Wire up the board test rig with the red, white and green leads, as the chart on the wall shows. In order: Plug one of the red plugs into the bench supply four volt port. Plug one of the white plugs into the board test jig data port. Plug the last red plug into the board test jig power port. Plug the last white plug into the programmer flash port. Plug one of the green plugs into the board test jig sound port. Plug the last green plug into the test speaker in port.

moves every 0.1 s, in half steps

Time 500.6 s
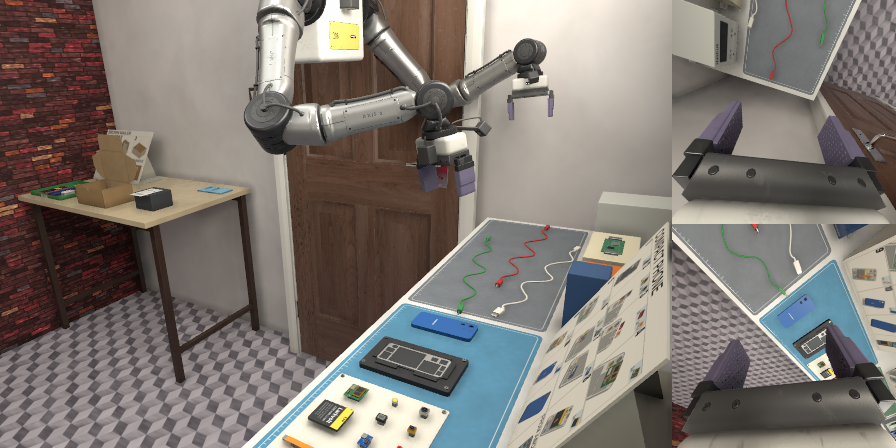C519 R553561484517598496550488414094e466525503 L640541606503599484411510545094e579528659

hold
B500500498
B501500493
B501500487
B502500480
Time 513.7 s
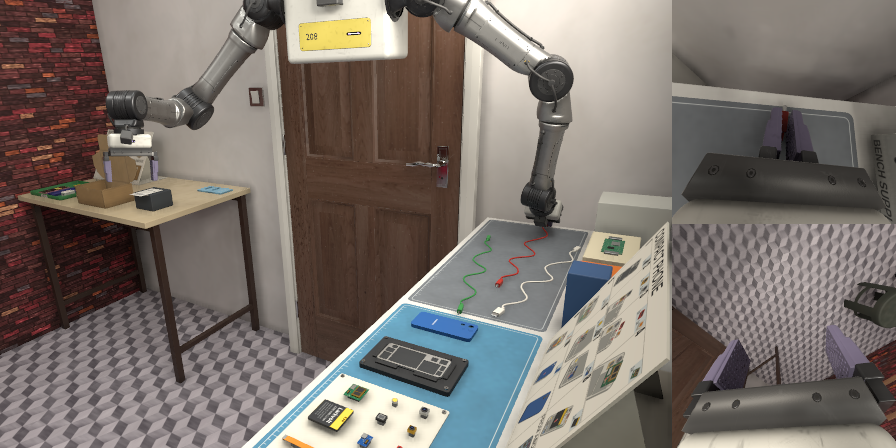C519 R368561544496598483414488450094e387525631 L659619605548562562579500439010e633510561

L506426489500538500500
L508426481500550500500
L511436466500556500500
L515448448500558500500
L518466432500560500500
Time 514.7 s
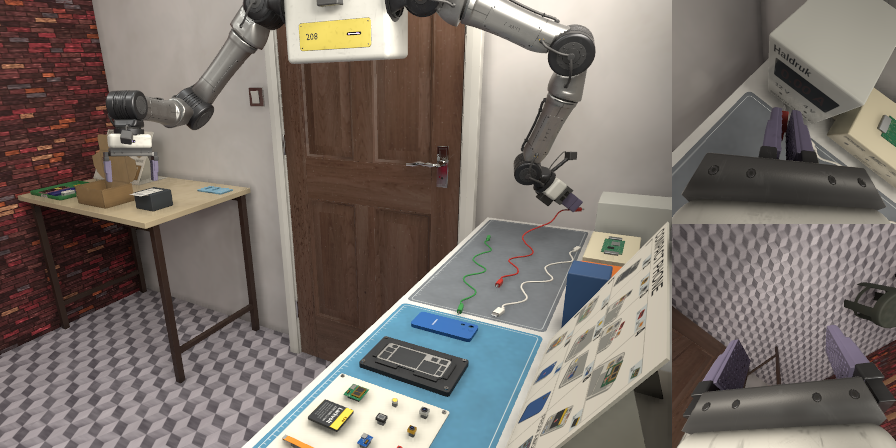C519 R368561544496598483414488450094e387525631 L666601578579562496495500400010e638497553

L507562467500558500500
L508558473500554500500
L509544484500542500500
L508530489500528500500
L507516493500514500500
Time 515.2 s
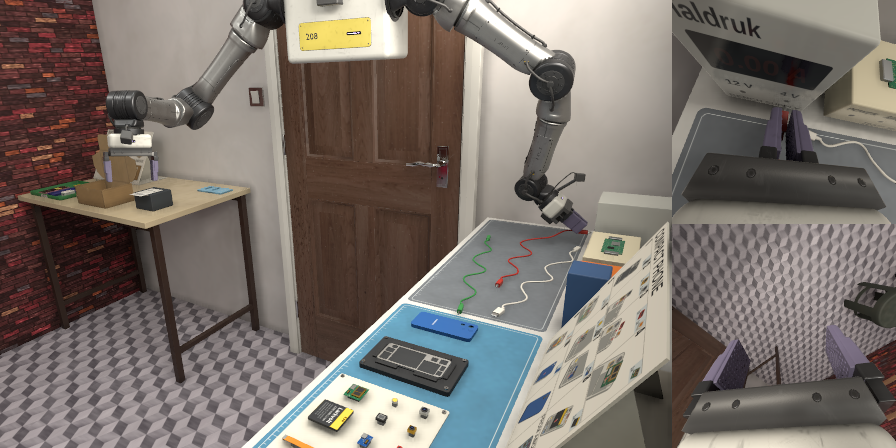C519 R368561544496598483414488450094e387525631 L668616569568561459449500414010e632511560

L504508499
L502502500500502500500
hold
hold
hold
L503500496
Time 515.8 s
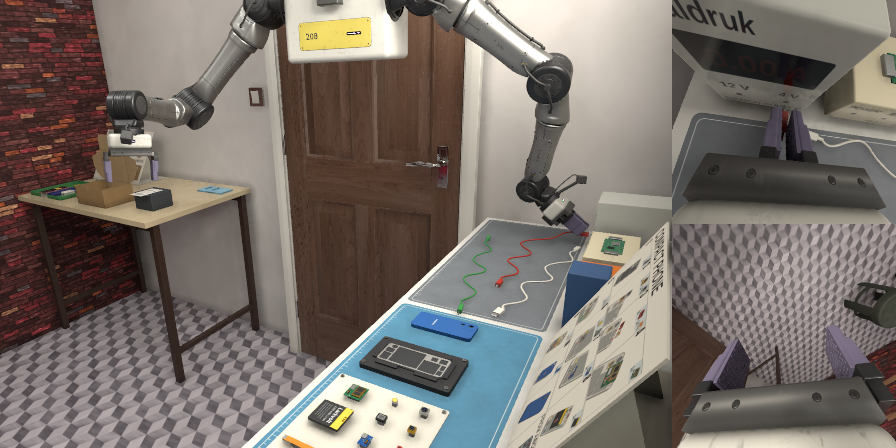C519 R368561544496598483414488450094e387525631 L669617569566562458446500416010e631512561

L505500495
L505500495
L507500495
L507498493
L512496490498500498500
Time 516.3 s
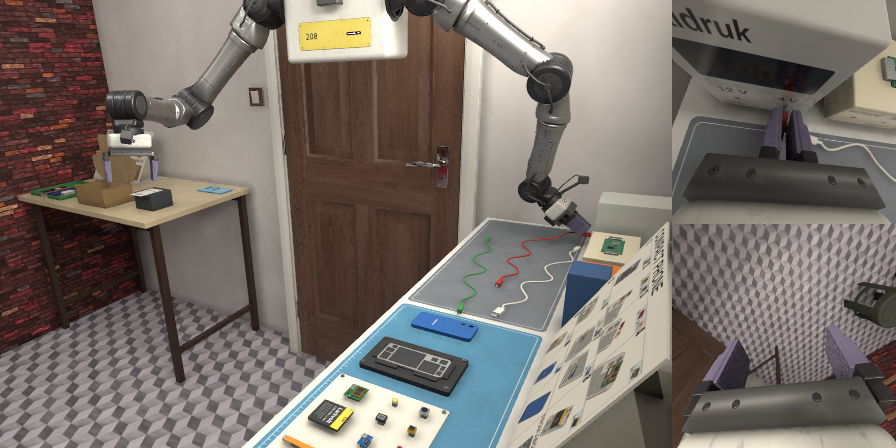C519 R368561544496598483414488450094e387525631 L670617568566562458446500416010e632511560

L515496489
L519496487
L522494484499500496500
L524492482497500495500
L524492482
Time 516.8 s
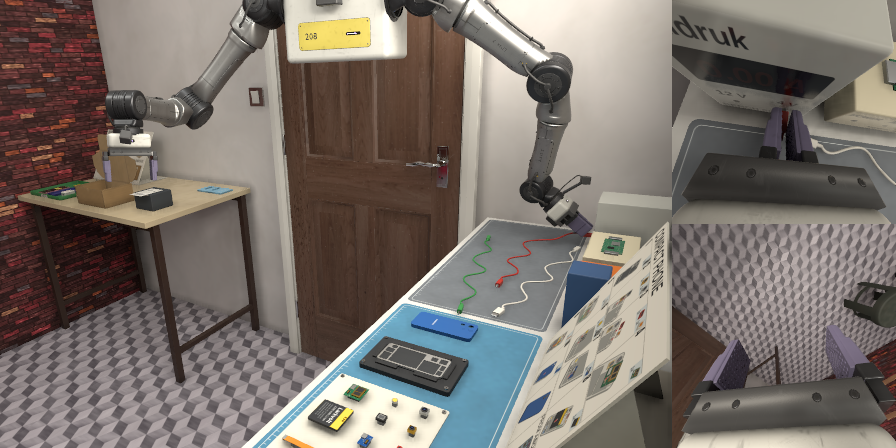C519 R368561544495599483414488450094e387525631 L671617568567562458447500415010e632511560

L524492482
L513494488
L507496493498500498500
L502500498500500500500
L498502502
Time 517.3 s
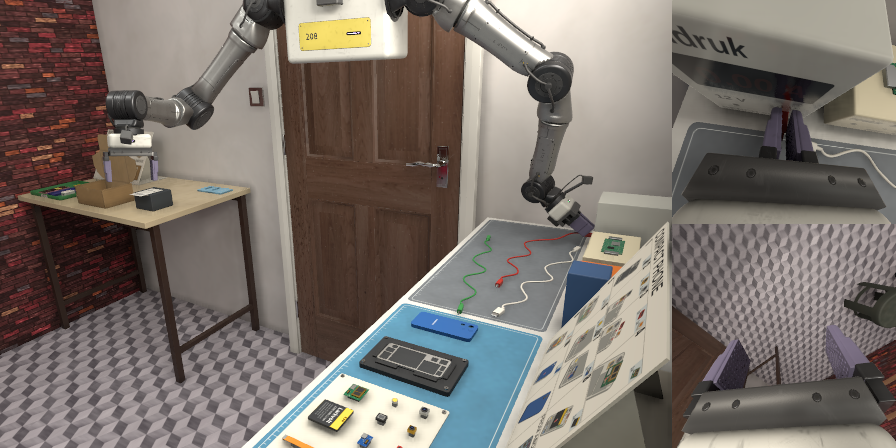C519 R368561544496599483414488450094e387525631 L672617567567562458447500415010e632511560

L498502502500500500500
hold
hold
L498502502500500502510
L498502502500500502509
hold
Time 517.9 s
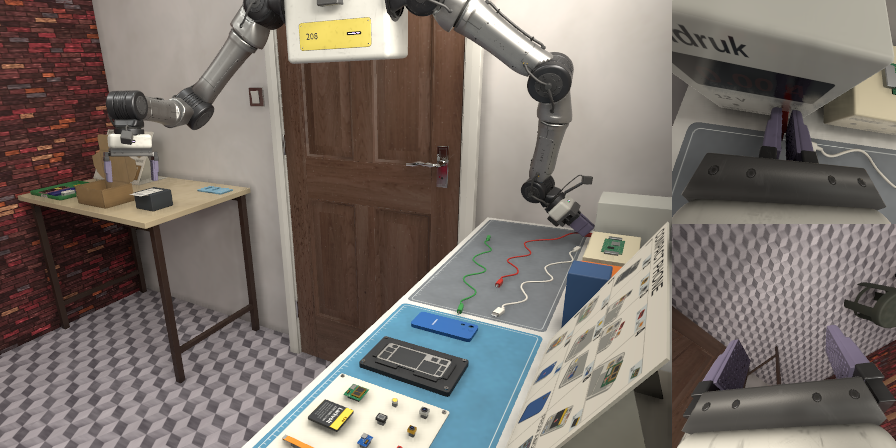C519 R368561544496598483414488450094e387525631 L672617567567561458447500415010e632511561

L498502502502500500500
hold
hold
hold
hold
hold
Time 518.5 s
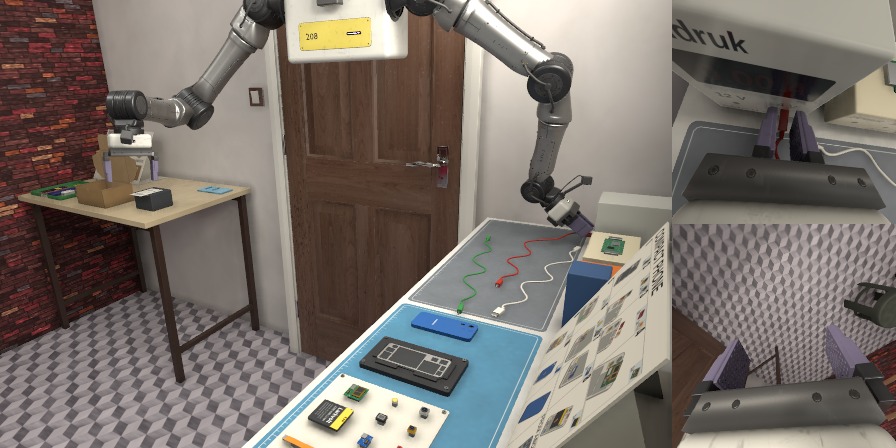C519 R368561544496598483414488450094e387525631 L671617567566562458447500415019e632511560

L498492502500500500513
L495480503500498500500
L491460504500492500500
L487444504500484500500
L485436495500470500500
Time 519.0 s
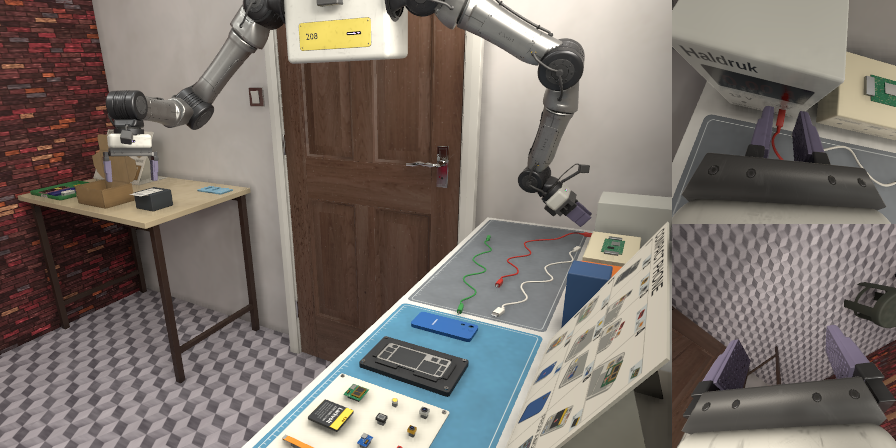C519 R368561544496598483414488450094e387525631 L669607568570562465455500411031e636504556

L480440486500454500500
L469458471498446500500
L457476461498444500500
L450490455500444500500
L450500453502444500500
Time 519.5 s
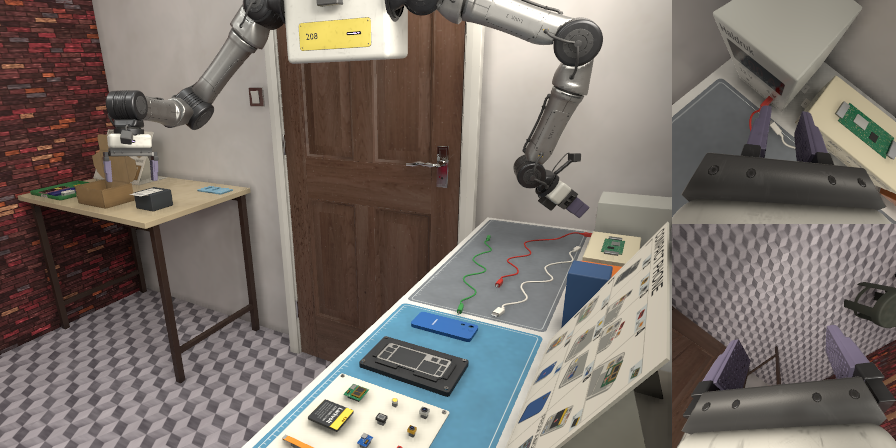C519 R368561544496598483414488450094e387525631 L660598560579562498498500400032e639491545

L450514455500444500500
L453526460500446500500
L463542472500448500500
L476554485500452500500e471550494
L488550498500464500500
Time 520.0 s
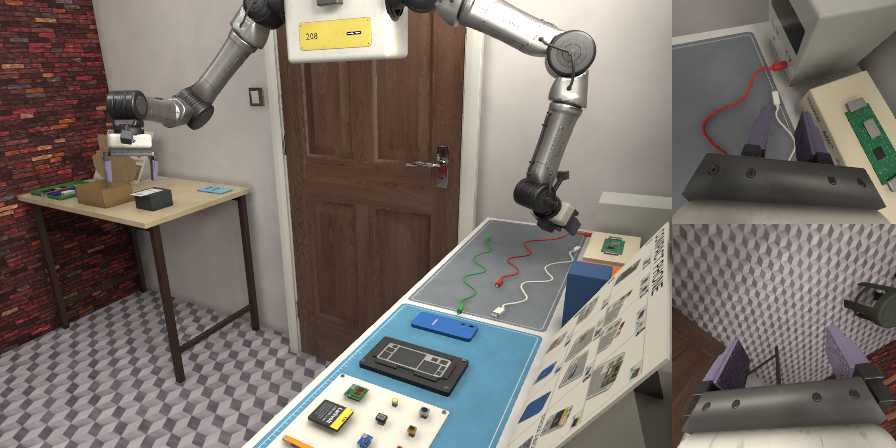C519 R368561544496598483414488450094e387525631 L649609551568562539549500413032e633499542

L498540502500476500500
L503524505500488500500
L504510503
L502502500
hold
hold
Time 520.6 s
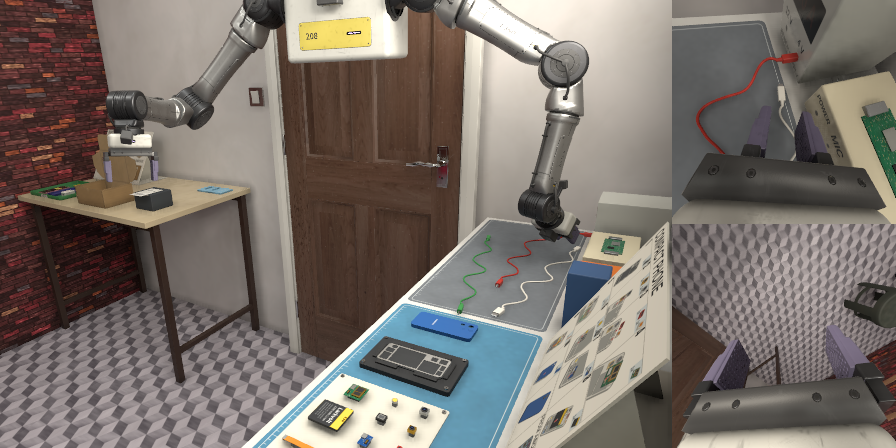C519 R368561544496598483414488450094e387525631 L649613552565562544556500417032e630504542

L522510515500498500491
L541522529
L546530536500498500500
L538534532500498500500
L528532522500498500500
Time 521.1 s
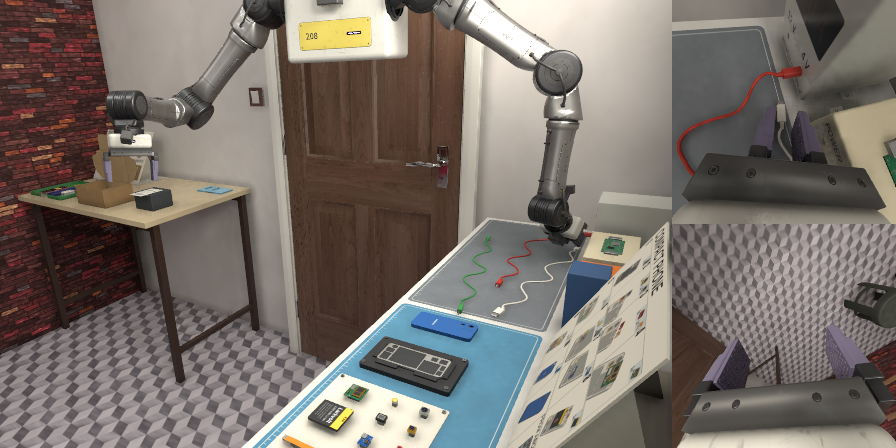C519 R368561544496598483414488450094e387525631 L657618558564561545558500418023e629510547

L520528512
L509520506
L502512502
hold
L500502498
hold
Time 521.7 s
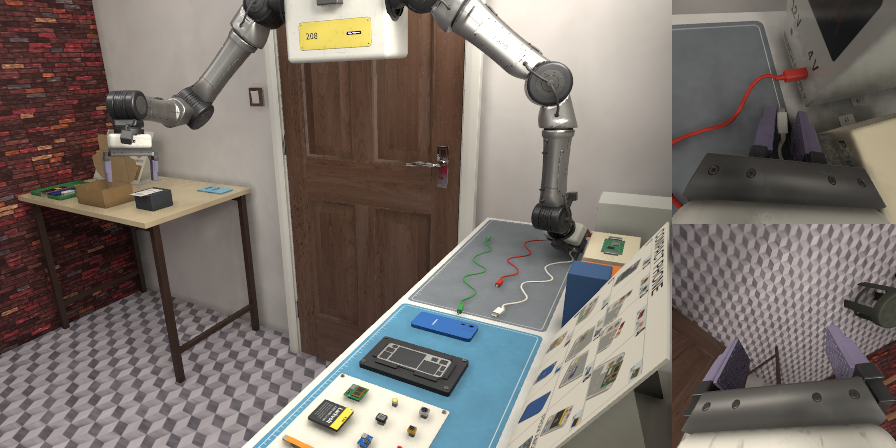C519 R368561544496598483414488450094e387525631 L661624560564561546558500419023e626515549

hold
L500502500500500500478
hold
hold
hold
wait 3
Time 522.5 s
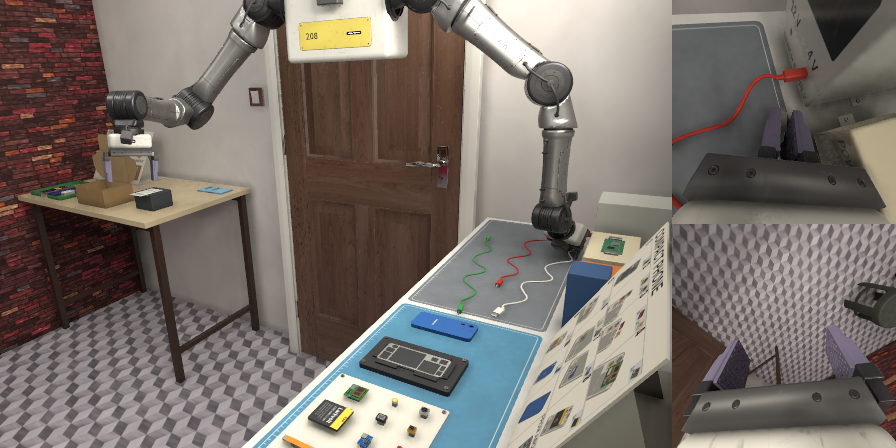C519 R368561544496598483414488450094e387525631 L661624560564561546558500419012e626515549

hold
hold
hold
L500490500
L500470500500502500500
L499436494500510500500
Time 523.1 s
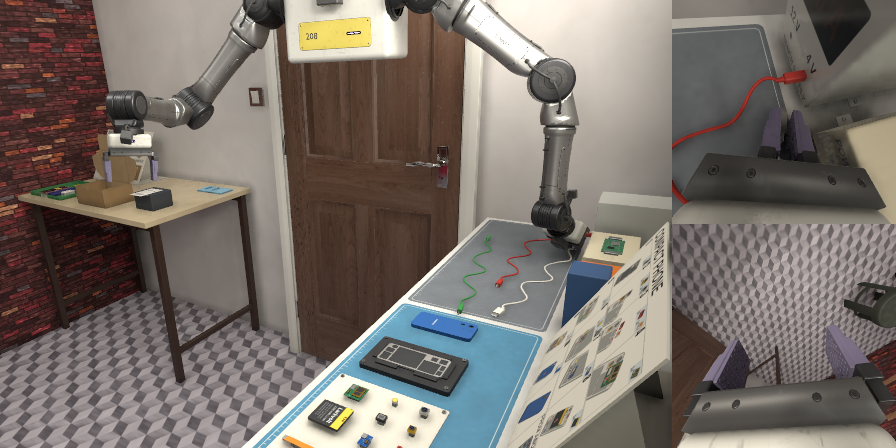C519 R368561544496598483414488450094e387525631 L661621560565561545558500418011e628511548

L495412485500522500500
L484406468500538500500
L471416453502552500500
L452440433500558500500
L441466417500558500500
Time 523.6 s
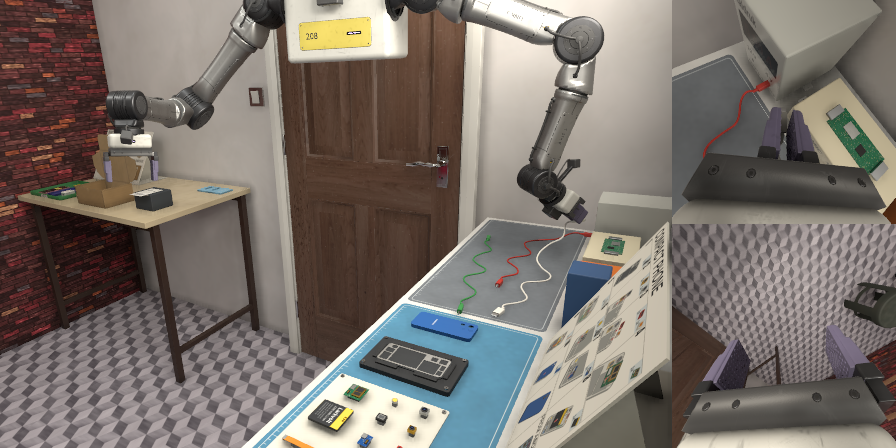C519 R368561544496598483414488450094e387525631 L654599550577562518523500403011e637491541

L433488407500560500500
L432504405498560500500
L432522411498560500500
L437538418500560500500
L455560438500560500500
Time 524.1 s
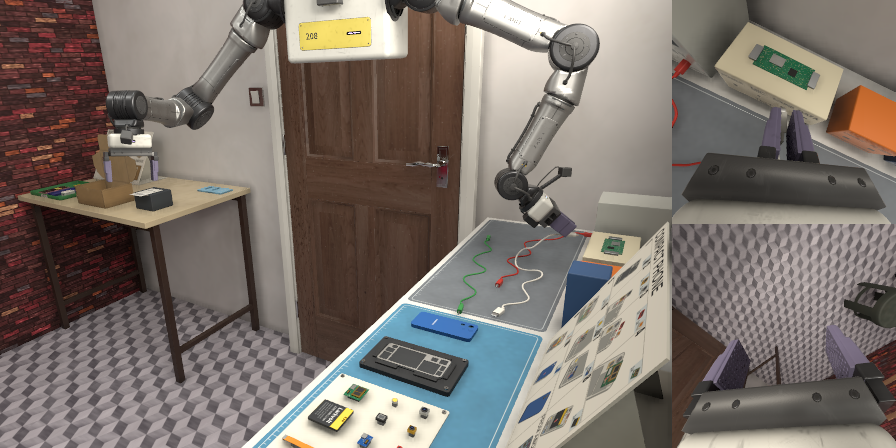C519 R368561544496598483414488450094e387525631 L637602526575562475468500405011e633497539

L476572458500556500500e467560503
L495564474500544500500
L506544481500530500500
L508524489500516500500
L505512497
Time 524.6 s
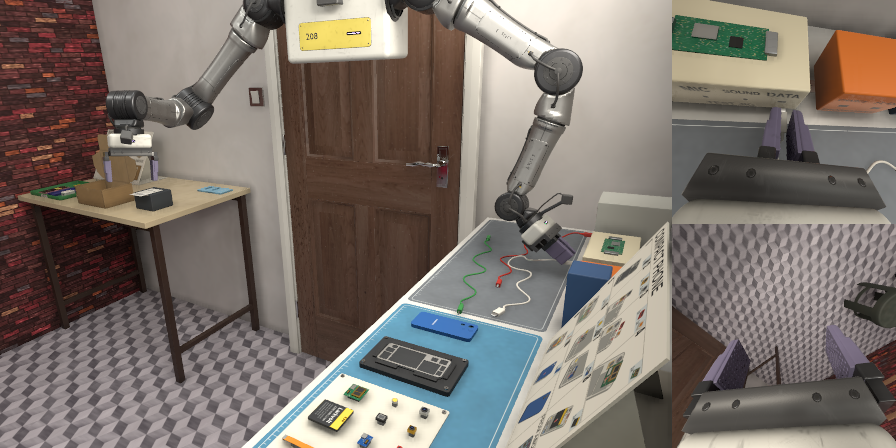C519 R368561544496598483414488450094e387525631 L635616518562561451437500422011e627508540

hold
hold
hold
hold
L505500497
L509500496
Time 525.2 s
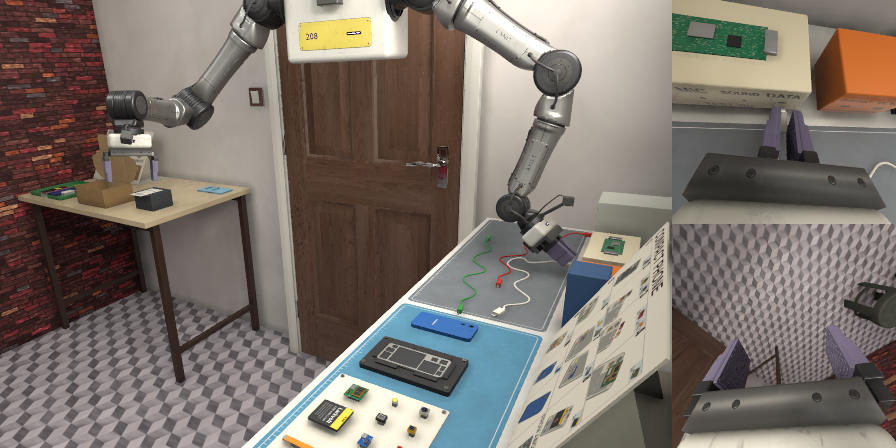C519 R368561544496598483414488450094e387525631 L636616518561561451437500422011e627508540

L511500494
L509500494500502500500
L509498494
L512498492498500498500
L514496491
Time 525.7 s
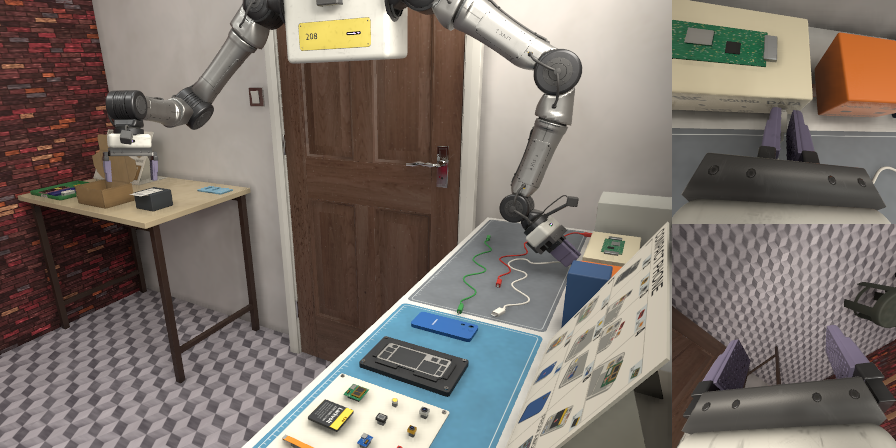C519 R368561544496599483414488450094e387525631 L638616517561562450437500423011e627508540

L517494487
L519494486496500497500
L522492484
L522492482495500495500
L522492482
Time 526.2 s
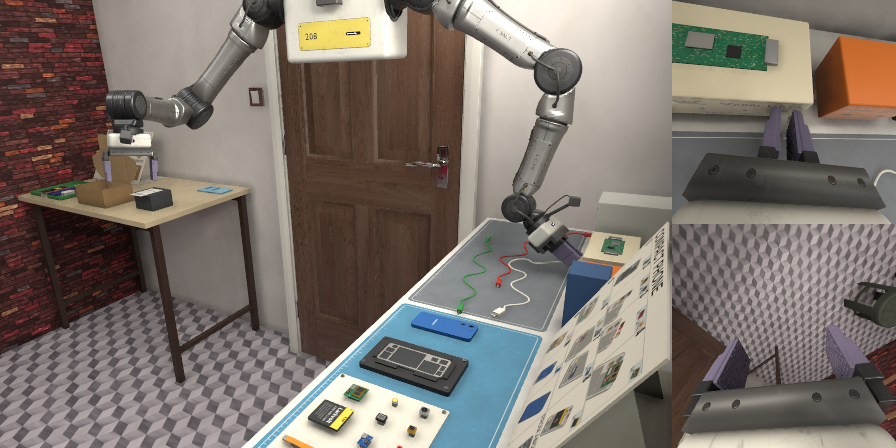C519 R368561544496599483414488450094e387525631 L639616516561561450437500423012e627507540

L515494487497500495500
L507498493498500498500
L501500496500500500500
L496502499
L496502501500500500500
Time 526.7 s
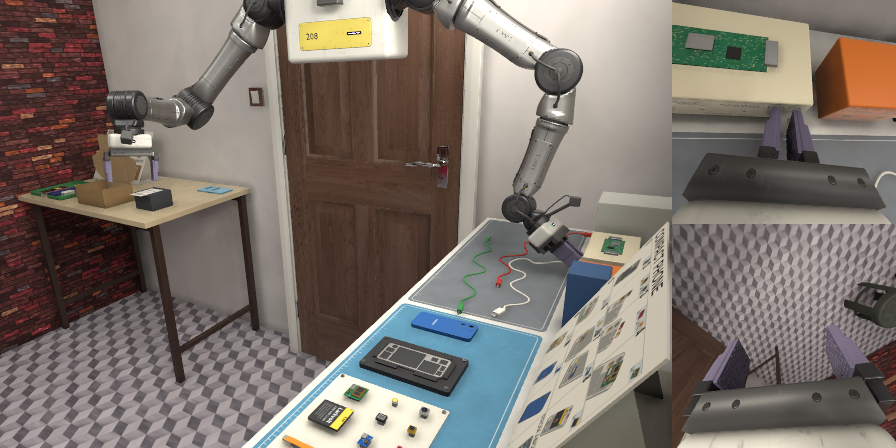C519 R368561544496598483414488450094e387525631 L639616516561561450437500422011e627508540

hold
hold
L496502501502502502510
L496502501502502502509
hold
hold
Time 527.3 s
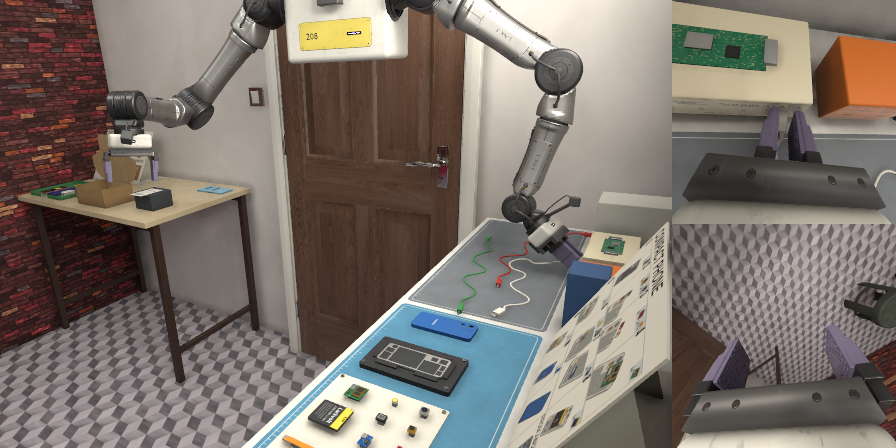C519 R368561544496598483414488450094e387525631 L638616516561562450436500423020e627508540

hold
hold
hold
hold
L498492502500500500504
L495482503
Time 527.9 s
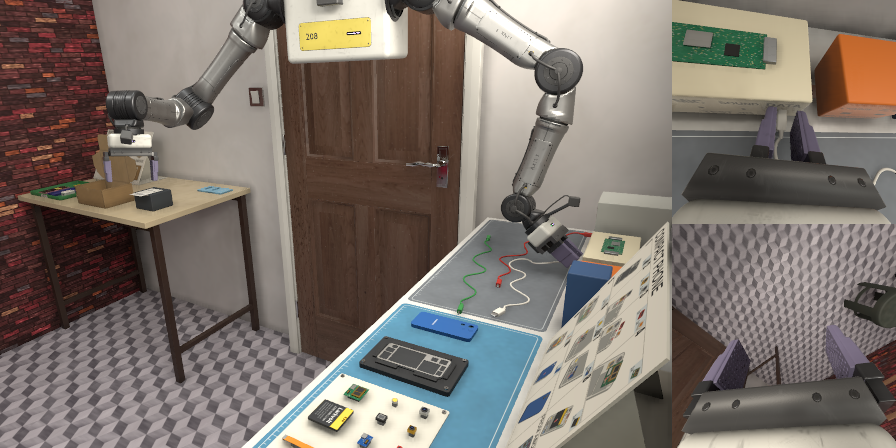C519 R368561544496598483414488450094e387525631 L638616517560562450436500423020e627507540

L491464504500508500500
L485448503500520500500
L481442502500538500500
L473442501498552500500
L458454506498558500500
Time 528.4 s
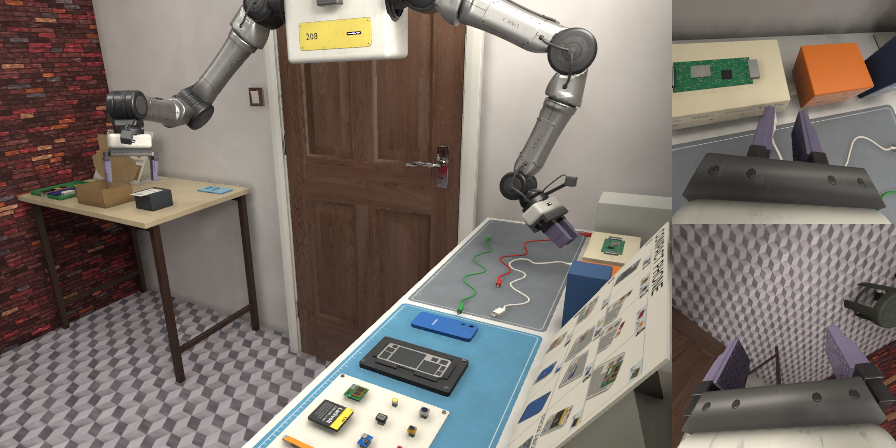C519 R368561544496598483414488450094e387525631 L634604517549562439422500438024e634496539

L445468509500560500500
L434482511500560500500
L430492512498560500500
L427500516500560500500
L427508516500560502500
